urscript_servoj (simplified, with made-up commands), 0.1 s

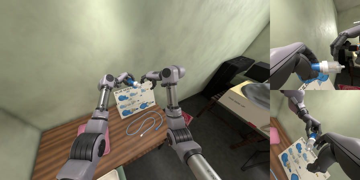R joints 56 5 84 35 -96 -26, 692 -207 442, 21 15 -97, 73 64 25, 61, tips 15 10 124, 24 89 125, 5 84 125, -11 40 66, -27 37 59. L joints 71 -17 35 51 -52 -22, 765 -119 435, 8 -73 -68, -77 39 -51, 21, tips 5 -23 124, 21 -55 123, 5 -62 124, -12 -44 56, -28 -40 51. Torso joints 549. Base. Head -13 44. Camera 240 -18 866, 70 -16 -70, -22 -98 0
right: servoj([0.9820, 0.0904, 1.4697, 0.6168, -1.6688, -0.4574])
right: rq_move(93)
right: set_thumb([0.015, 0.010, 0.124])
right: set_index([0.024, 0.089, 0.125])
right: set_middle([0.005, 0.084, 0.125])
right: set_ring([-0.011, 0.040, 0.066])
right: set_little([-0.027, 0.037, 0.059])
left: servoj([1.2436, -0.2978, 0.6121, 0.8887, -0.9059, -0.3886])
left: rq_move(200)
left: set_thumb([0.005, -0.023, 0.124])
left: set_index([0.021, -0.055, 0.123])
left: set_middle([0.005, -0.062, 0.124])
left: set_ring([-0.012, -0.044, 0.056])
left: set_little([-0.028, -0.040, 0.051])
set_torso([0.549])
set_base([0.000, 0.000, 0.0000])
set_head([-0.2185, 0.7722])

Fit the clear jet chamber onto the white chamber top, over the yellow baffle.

right: servoj([0.9778, 0.1486, 1.4419, 0.7758, -1.6935, -0.7526])
right: rq_move(104)
right: set_index([0.023, 0.080, 0.126])
right: set_ring([-0.012, 0.040, 0.066])
left: servoj([1.2465, -0.2964, 0.6113, 0.8922, -0.9035, -0.3791])
left: rq_move(241)
left: set_thumb([0.016, -0.056, 0.113])
left: set_index([0.021, -0.049, 0.120])
left: set_middle([0.005, -0.050, 0.118])
left: set_ring([-0.012, -0.043, 0.056])
left: set_little([-0.027, -0.039, 0.051])
set_base([0.000, 0.000, -0.0001])
set_head([-0.2170, 0.7727])
